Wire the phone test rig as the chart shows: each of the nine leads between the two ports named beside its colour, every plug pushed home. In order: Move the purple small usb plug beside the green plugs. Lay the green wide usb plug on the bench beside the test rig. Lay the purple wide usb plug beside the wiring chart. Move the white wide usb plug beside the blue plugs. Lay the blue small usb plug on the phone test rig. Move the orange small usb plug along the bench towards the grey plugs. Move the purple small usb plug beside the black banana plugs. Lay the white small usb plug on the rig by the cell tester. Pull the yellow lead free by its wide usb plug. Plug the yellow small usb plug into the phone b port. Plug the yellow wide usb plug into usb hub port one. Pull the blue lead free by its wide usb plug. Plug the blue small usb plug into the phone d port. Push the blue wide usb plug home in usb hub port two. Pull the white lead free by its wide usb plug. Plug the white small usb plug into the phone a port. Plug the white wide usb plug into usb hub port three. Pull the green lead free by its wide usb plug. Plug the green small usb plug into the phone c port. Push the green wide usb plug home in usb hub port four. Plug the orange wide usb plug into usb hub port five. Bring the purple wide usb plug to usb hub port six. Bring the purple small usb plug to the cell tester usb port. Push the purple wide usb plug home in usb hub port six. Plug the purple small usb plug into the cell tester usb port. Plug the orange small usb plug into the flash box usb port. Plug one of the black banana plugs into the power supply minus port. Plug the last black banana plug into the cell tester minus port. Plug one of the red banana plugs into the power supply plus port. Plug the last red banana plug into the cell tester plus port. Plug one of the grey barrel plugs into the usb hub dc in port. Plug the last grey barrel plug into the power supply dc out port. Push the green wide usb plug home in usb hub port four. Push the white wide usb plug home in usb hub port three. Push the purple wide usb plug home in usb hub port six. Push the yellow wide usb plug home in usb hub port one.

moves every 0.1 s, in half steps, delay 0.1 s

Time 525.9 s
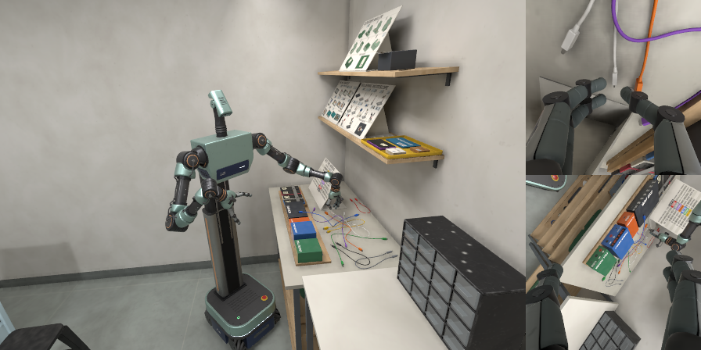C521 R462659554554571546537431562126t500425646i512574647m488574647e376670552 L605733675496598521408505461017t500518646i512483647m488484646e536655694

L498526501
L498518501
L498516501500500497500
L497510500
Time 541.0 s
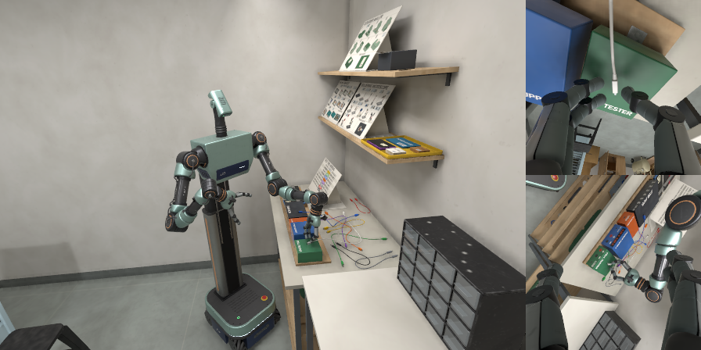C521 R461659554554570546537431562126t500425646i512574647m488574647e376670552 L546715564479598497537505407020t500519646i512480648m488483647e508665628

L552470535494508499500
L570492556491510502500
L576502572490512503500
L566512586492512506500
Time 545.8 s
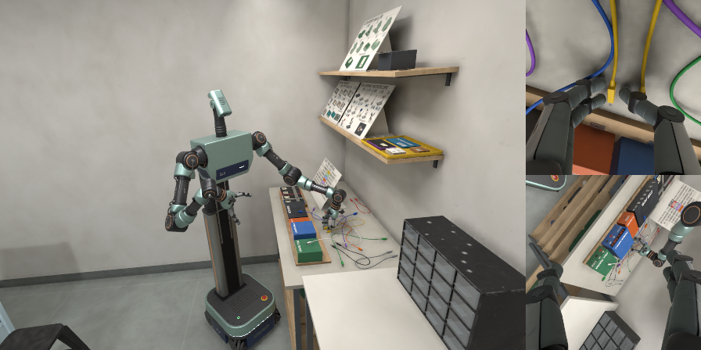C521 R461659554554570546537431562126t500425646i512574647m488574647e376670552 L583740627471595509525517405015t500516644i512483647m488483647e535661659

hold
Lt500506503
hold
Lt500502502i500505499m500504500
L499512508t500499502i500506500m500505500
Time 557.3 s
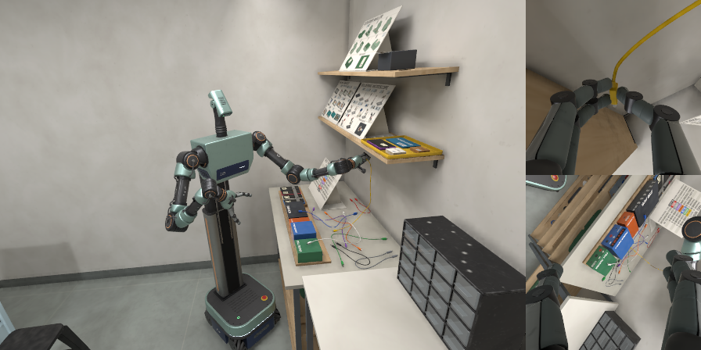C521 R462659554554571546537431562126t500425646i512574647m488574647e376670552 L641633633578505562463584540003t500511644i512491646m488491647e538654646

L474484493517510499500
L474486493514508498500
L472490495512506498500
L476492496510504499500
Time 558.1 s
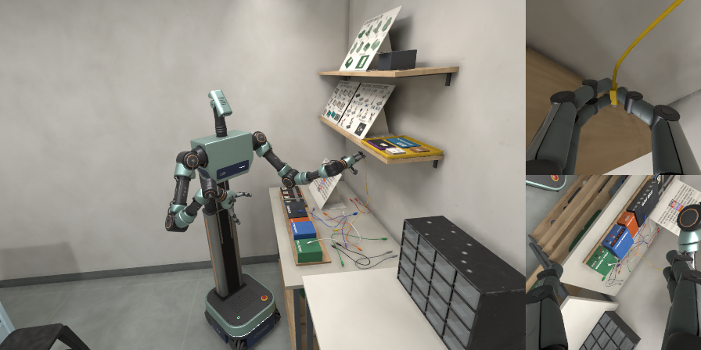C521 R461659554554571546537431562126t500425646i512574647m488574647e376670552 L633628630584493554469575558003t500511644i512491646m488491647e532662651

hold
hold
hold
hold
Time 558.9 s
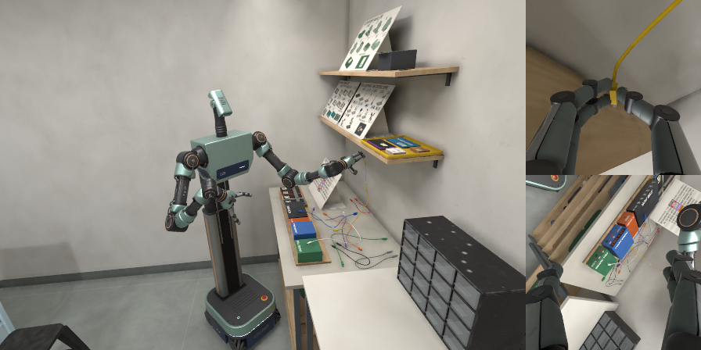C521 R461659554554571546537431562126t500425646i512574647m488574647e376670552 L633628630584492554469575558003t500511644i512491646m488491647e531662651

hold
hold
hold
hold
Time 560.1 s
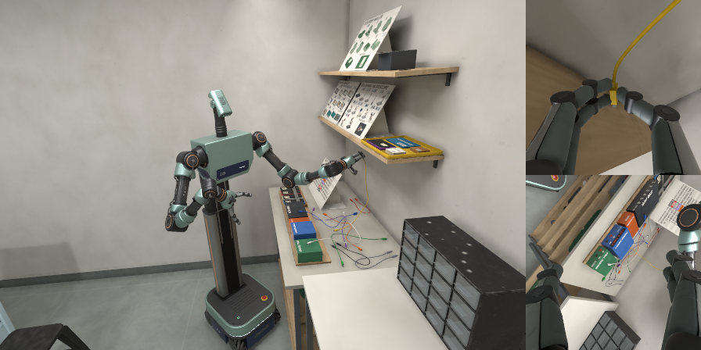C521 R461659554554571546537431562126t500425646i512574647m488574647e376670552 L633628630584492554469575558003t500511644i512491646m488491647e531662651

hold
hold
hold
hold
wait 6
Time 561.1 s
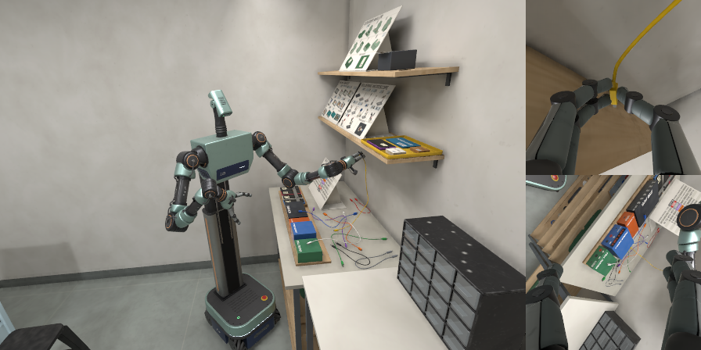C521 R462659554554571546537431562126t500425646i512574647m488574647e376670552 L633628630584492554469575558003t500511644i512491646m488491647e531662651

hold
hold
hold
L493498501501502502500
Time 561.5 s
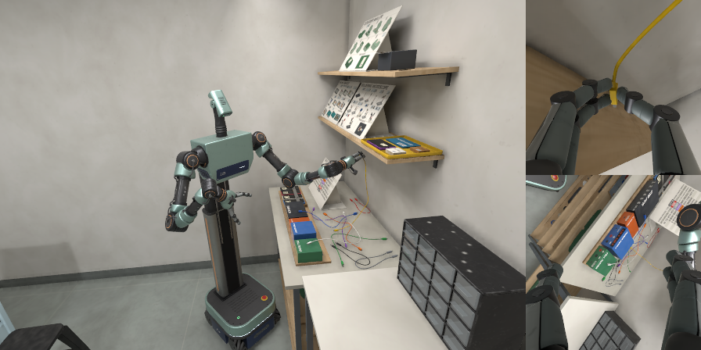C521 R461659554554571546537431562126t500425646i512574647m488574647e376670552 L633628630584492554469575558003t500511644i512491646m488491647e531662651

L487496500503502500500
L480494498504504499500
L476494496507504499500
L471494496510504499500
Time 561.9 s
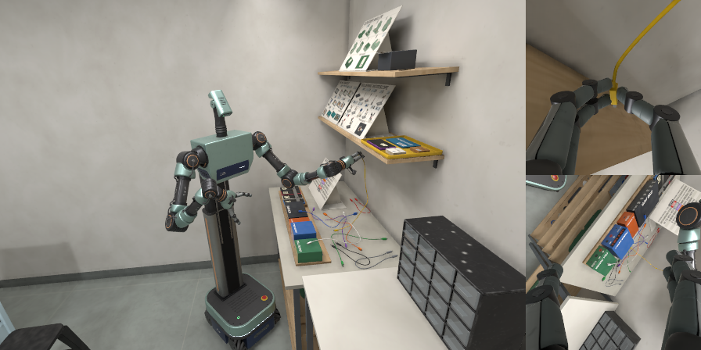C521 R462659554554571546537431562126t500425646i512574647m488574647e376670552 L631628630585491553470574560003t500511644i512491646m488491647e530663652

L465490495510504499500
L459490495513506500500
L455490493513506500500
L448488494514506498500
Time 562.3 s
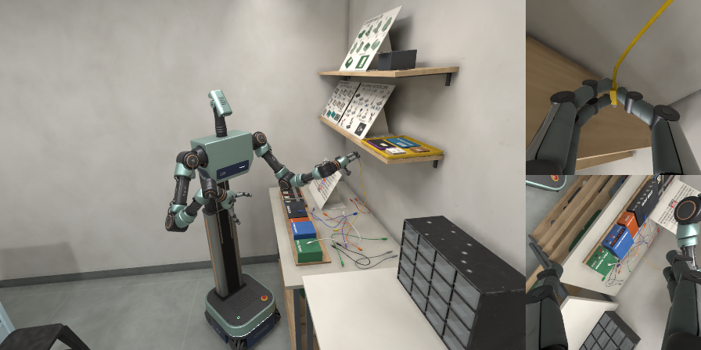C521 R462659554554571546537431562126t500425646i512574647m488574647e376670552 L624626628586487549472569567003t500511644i512491646m488491647e525667654

L441484492517508499500
L437482493518508500500
L431476495521508501500
L429468499523508502500
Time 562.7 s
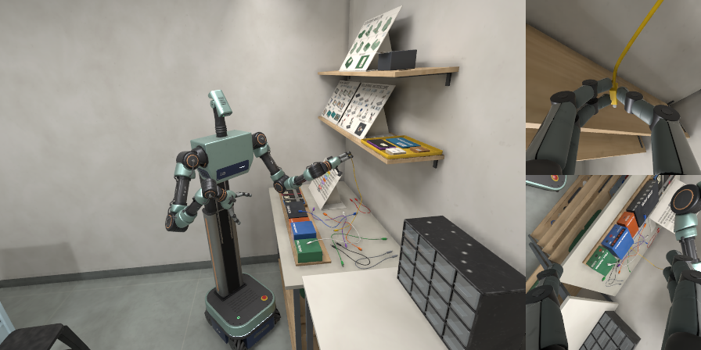C521 R461659554554571546537431562126t500425646i512574647m488574647e376670552 L613624626589482542476561576003t500511644i512491646m488491647e517673656

L430458501525506502500t500487494m500511495
L433450501524506504500t500488495
L435446500521504503500
L446442501518502503500
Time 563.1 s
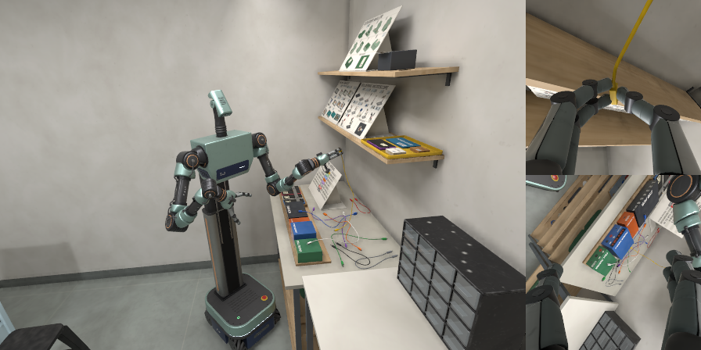C521 R461659554554571546537431562126t500425646i512574647m488574647e376670552 L598615625592478533479546587003t500511644i512491646m488491647e505677655

L457440502517498504500m500510496
L470438502515498506500
L483442501514498507500
L493444504512498505500
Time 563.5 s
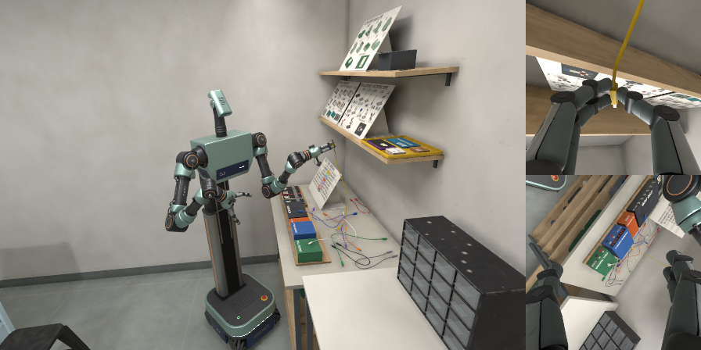C521 R461659554554570546537431562126t500425646i512574647m488574647e376670552 L589603625593478531478534591003t500511645i512491646m488491647e499676645

L498448504509496505500
L501454504508496504500
L500462503507496505500
L500466503505498503500
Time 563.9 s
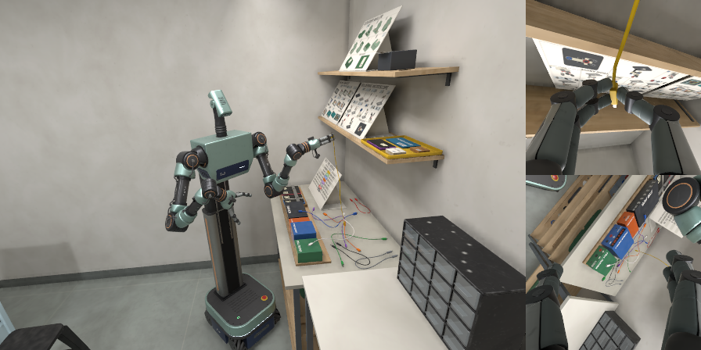C521 R461659554554570546537431562126t500425646i512574647m488574647e376670552 L588593625593479531475526593003t500512645i512491646m488492647e503672637

L500472503503498503500
L498480504504498502500
L500484503
hold
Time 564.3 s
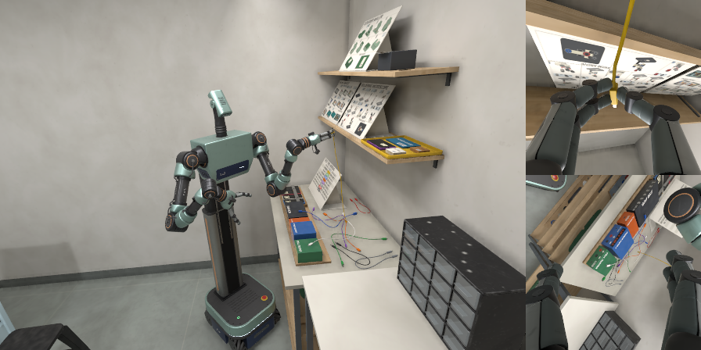C521 R461659554554570546537431562126t500425646i512574647m488574647e376670552 L588587625593481532472522594003t500512645i512491646m488492647e507668633

hold
hold
hold
hold
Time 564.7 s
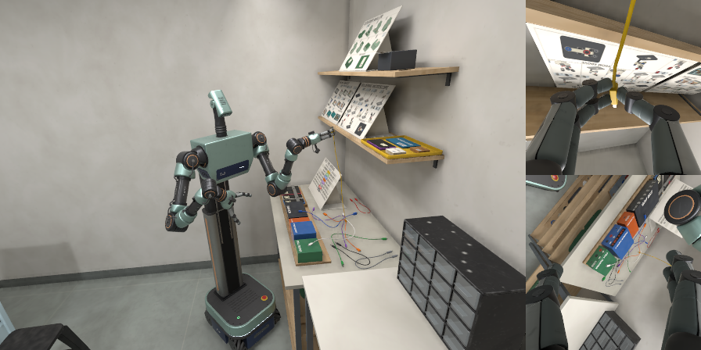C521 R461659554554570546537431562126t500425646i512574647m488574647e376670552 L588586625593480532472521594003t500512645i512491646m488492647e507668632

hold
hold
hold
hold
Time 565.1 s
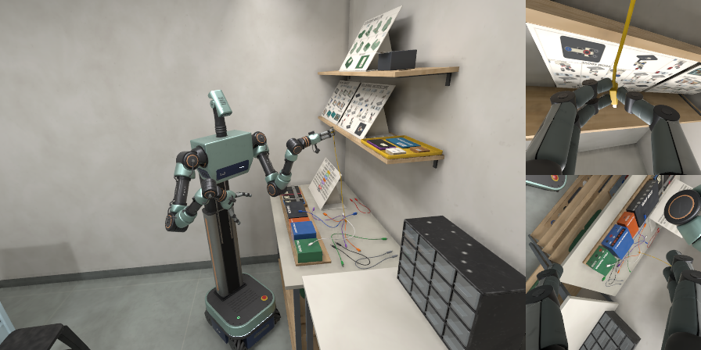C521 R461659554554570546537431562126t500425646i512574647m488574647e376670552 L588586625593480532472521594003t500512645i512491646m488492647e507668632

hold
hold
hold
hold
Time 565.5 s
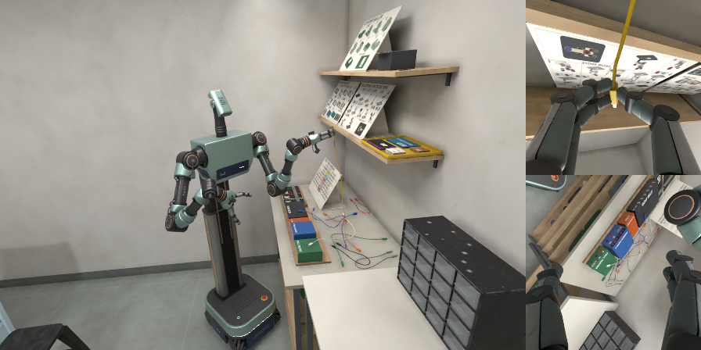C521 R461659554554570546537431562126t500425646i512574647m488574647e376670552 L588586625593480532472521594003t500512645i512491646m488492647e507668632

hold
hold
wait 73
L498498501498502501500
L499498498498504501500
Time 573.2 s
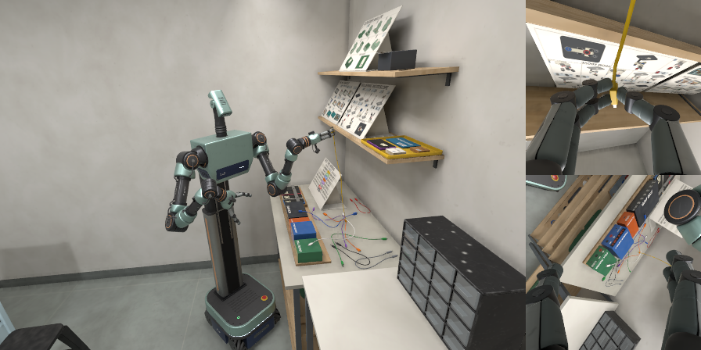C521 R461659554554570546537431562126t500425646i512574647m488574647e376670552 L588586625593480532472521594003t500512645i512491646m488492647e507668632

L498498494500508500500
L498498491502510499500
L499498490500512500500
L500498487500516500500
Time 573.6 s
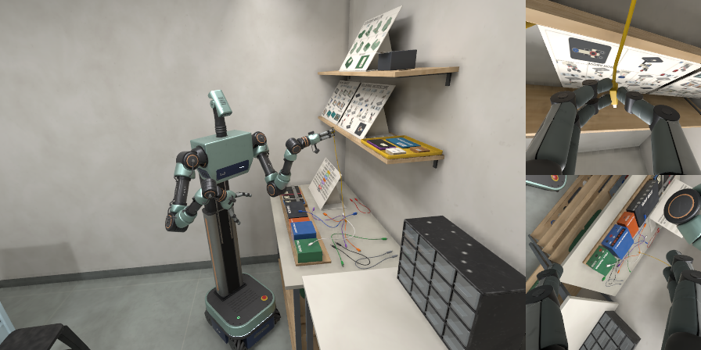C521 R461659554554570546537431562126t500425646i512574647m488574647e376670552 L588586623595481526478521595003t500512645i512491646m488492647e507668632

L498498486500520500500
L497496481500522500500
L499496477500524500500
L500498474500526500500
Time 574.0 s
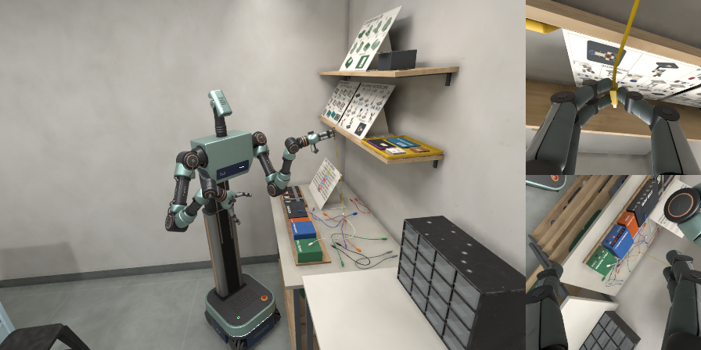C521 R461659554554570546537431562126t500425646i512574647m488574647e376670552 L588586618597481512492521597003t500512645i512491646m488492647e508669634

L501498473500530500500
L501498470500532500500
L500496469499534498500t500487494m500511495
L500498466500536500500t500485493i500512495m500512494
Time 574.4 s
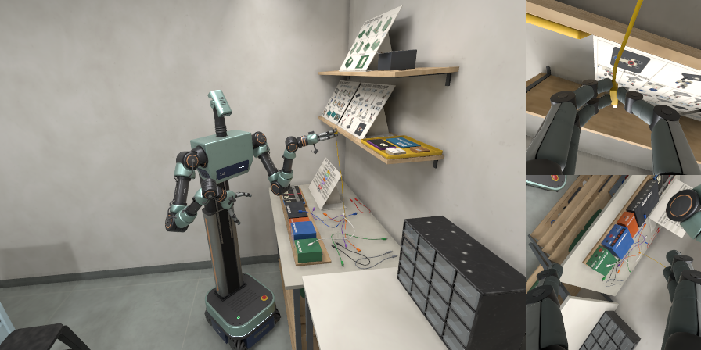C521 R461659554554570546537431562126t500425646i512574647m488574647e376670552 L589586611598481491513521597003t500512645i512491646m488492647e513670641

L502498465500536500500t500483492i500514494m500514494
L502498467500536500500m500514493
L500498469500532500500t500483491
L500496474500530500500
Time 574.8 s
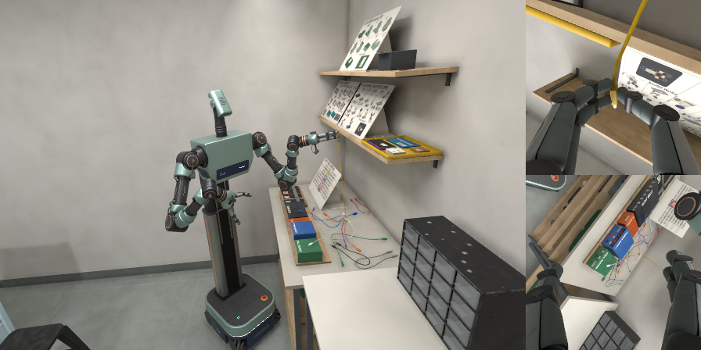C521 R461659554554570546537431562126t500425646i512574647m488574647e376670552 L589586603592481467537521590003t500511645i512491646m488492646e525668656

L500498474500526500500t500485493i500513495m500512495
L501498479502524499500t500484492i500514494m500513494
L499498480502522499500t500488495i500510496m500510496
L500496484500518500500t500487494i500511495m500511495
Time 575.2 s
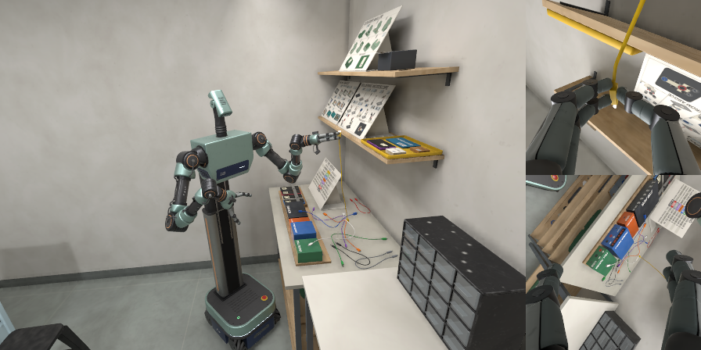C521 R461659554554570546537431562126t500425646i512574647m488574647e376670552 L590586597585480451553521582003t500511645i512491646m488492646e535662671

L500496487500514500500t500488495i500510496m500510496
L499498490500512500500
L498498491500510500500
L496498495500506500500
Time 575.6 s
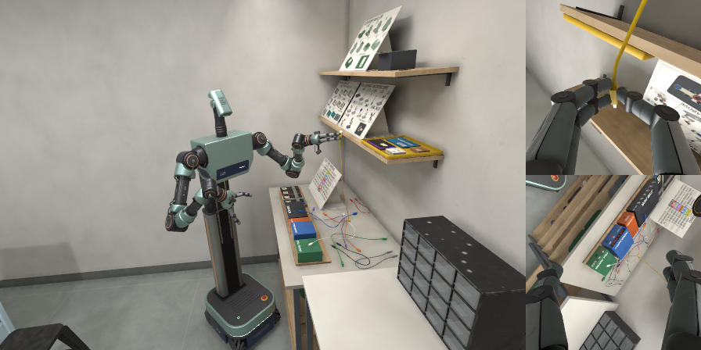C521 R462659554554570546537431562126t500425646i512574647m488574647e376670552 L590586594580481443561521577003t500512645i512491647m488492647e539657679

hold
L498498501
hold
hold
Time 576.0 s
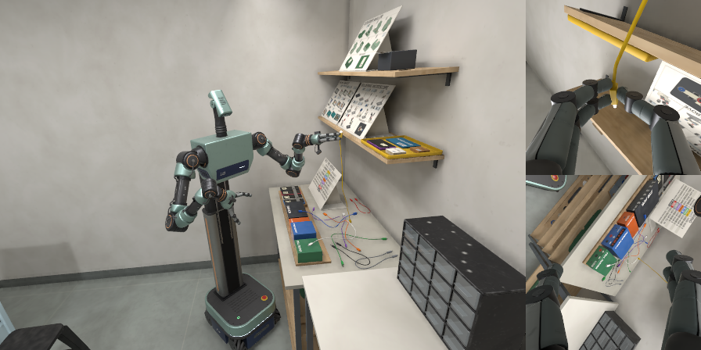C521 R461659554554571546537431562126t500425646i512574647m488574647e376670552 L590586593578481441562521576003t500512645i512491647m488492647e540656681

hold
hold
hold
hold
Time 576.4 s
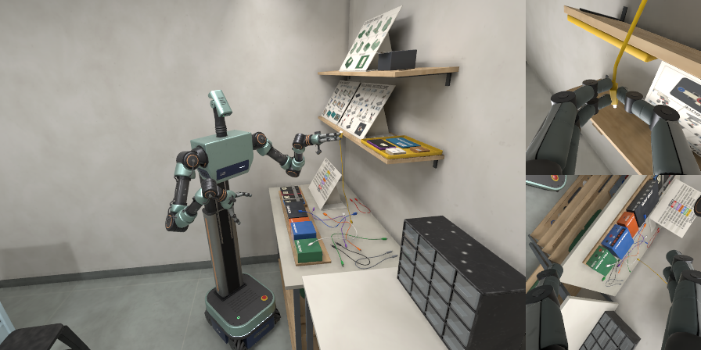C521 R462659554554571546537431562126t500425646i512574647m488574647e376670552 L590586593578481441562521576003t500512645i512491647m488492647e540656681

hold
hold
hold
hold
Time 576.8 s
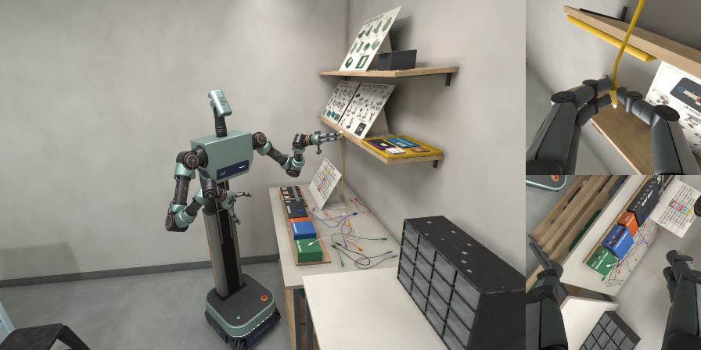C521 R462659554554571546537431562126t500425646i512574647m488574647e376670552 L590586593578481441562521576003t500512645i512491647m488492647e540656681

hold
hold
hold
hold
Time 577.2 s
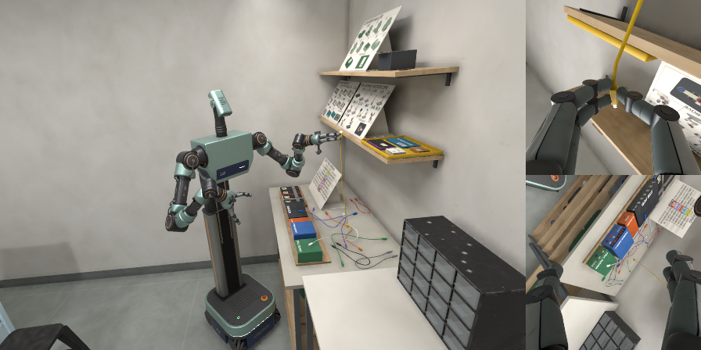C521 R462659554554571546537431562126t500425646i512574647m488574647e376670552 L590586593578481441562521576003t500512645i512491647m488492647e540656681

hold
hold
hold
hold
